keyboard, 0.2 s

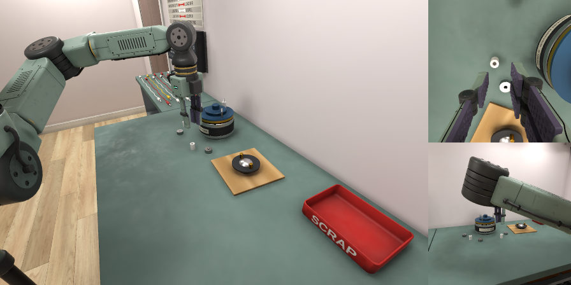R -85 297 602, 0 100 0, 69 0 73, 28. Base. Camera 403, -2 54 84, 100 4 0

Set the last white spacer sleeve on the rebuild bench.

> d18 r33 w24
